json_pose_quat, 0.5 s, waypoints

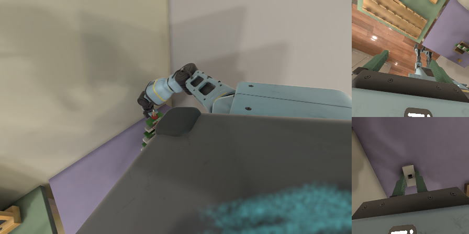R 518 -510 15, -4 -14 -99, -96 28 0, 25. L 372 344 609, 0 0 -100, 0 -100 0, 110. Base. Head -63 45. Camera 116 -72 621, 32 -63 -71, -89 -46 0
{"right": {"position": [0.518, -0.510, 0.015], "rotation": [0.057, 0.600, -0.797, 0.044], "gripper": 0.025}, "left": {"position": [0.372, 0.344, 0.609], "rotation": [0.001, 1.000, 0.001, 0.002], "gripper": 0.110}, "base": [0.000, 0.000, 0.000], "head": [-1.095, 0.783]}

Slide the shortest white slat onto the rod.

{"right": {"position": [0.477, -0.491, 0.152], "rotation": [0.060, 0.342, -0.937, 0.023], "gripper": 0.012}, "left": {"position": [0.371, 0.344, 0.609]}}
